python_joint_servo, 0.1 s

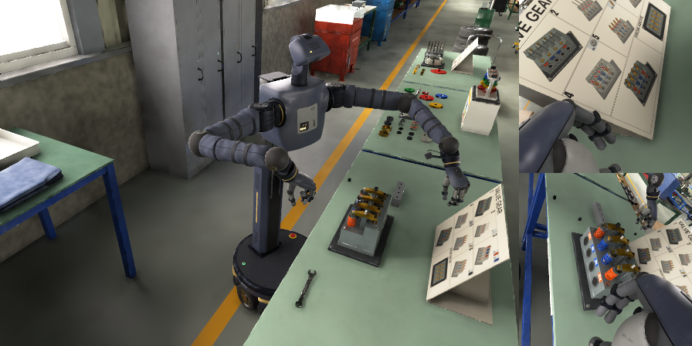R joints 95 81 -86 99 123 -79 -58, 450 -365 1088, 0 0 -100, 24 97 0, 24, tips 15 27 124, 23 66 126, 7 66 126, -10 40 66, -21 39 59. L joints 90 42 -104 69 93 -41 4, 696 254 964, -1 0 -100, -91 41 0, 23, tips 15 -28 124, 24 -66 126, 6 -66 125, -10 -40 66, -22 -39 59. Torso joints 728. Base. Camera 1140 -1125 1823, -65 55 -53, 63 77 3
right.servo_j([1.664, 1.407, -1.508, 1.726, 2.155, -1.373, -1.017])
right.gripper.move(0.024)
right.move_thumb(0.015, 0.027, 0.124)
right.move_index(0.023, 0.066, 0.126)
right.move_middle(0.007, 0.066, 0.126)
right.move_ring(-0.010, 0.040, 0.066)
right.move_little(-0.021, 0.039, 0.059)
left.servo_j([1.575, 0.732, -1.807, 1.211, 1.625, -0.712, 0.063])
left.gripper.move(0.023)
left.move_thumb(0.015, -0.028, 0.124)
left.move_index(0.024, -0.066, 0.126)
left.move_middle(0.006, -0.066, 0.125)
left.move_ring(-0.010, -0.040, 0.066)
left.move_little(-0.022, -0.039, 0.059)
torso.move(0.728)
base.move(0.000, 0.000, 0.000)

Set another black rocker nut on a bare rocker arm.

right.servo_j([1.665, 1.407, -1.508, 1.724, 2.156, -1.374, -1.017])
right.gripper.move(0.023)
right.move_thumb(0.015, 0.028, 0.124)
right.move_middle(0.007, 0.066, 0.125)
left.servo_j([1.581, 0.671, -1.909, 1.079, 1.498, -0.668, 0.387])
left.gripper.move(0.024)
left.move_index(0.024, -0.067, 0.126)
left.move_ring(-0.010, -0.041, 0.066)
left.move_little(-0.021, -0.039, 0.059)
